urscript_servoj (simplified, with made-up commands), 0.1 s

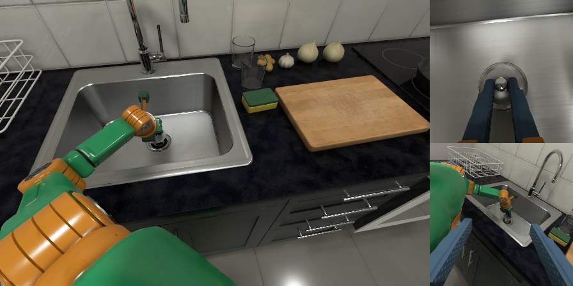R joints 53 51 19 131 -44 87 -5, 216 -83 1199, 9 95 -30, 99 -5 16, 80. L joints -3 57 2 88 -148 64 49, 379 485 806, 39 40 -83, 71 -71 0, 19. Torso joints 777. Camera 115 45 1339, 51 36 -78, 58 -82 0
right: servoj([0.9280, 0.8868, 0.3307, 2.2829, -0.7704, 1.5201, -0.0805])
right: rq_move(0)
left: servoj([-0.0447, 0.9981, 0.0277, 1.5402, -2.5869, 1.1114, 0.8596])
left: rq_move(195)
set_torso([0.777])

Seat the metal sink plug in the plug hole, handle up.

right: servoj([0.9275, 0.8866, 0.3329, 2.2840, -0.7683, 1.5199, -0.0797])
left: servoj([0.0233, 0.9409, -0.0384, 1.4117, -2.6276, 1.0208, 0.8231])
left: rq_move(255)
